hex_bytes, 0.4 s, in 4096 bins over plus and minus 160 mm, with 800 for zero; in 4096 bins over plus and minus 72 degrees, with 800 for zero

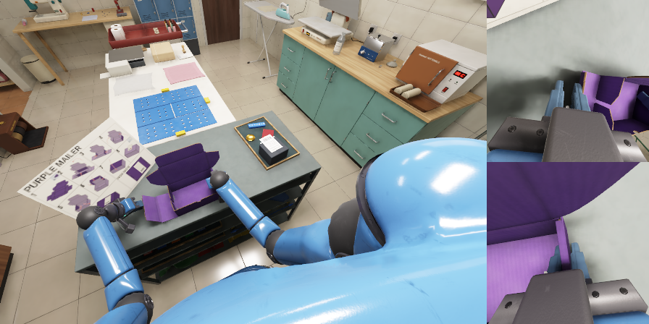R -142 794 482, -22 83 52, 90 -4 44, 14. L -453 758 329, 16 82 55, 81 -42 40, 17. Base. Camera 818, 0 80 60, 100 0 0

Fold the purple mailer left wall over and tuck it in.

800800800800800800E3181FA917877FA83A7FF692800800800
